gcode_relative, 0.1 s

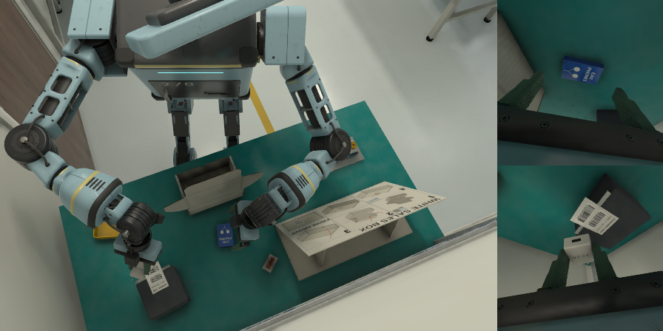R 615 -154 156, 40 -14 -91, 32 95 -1, 35. L 497 106 71, 4 -40 -92, 100 8 1, 105. Base. Camera 754 106 1242, -37 4 -93, 3 100 3

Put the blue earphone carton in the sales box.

T1 G91 G1 X0.0 Y0.0 Z0.0 A0.0 B0.0 C0.0 S0.0
T2 G91 G1 X1.1 Y-5.5 Z-12.2
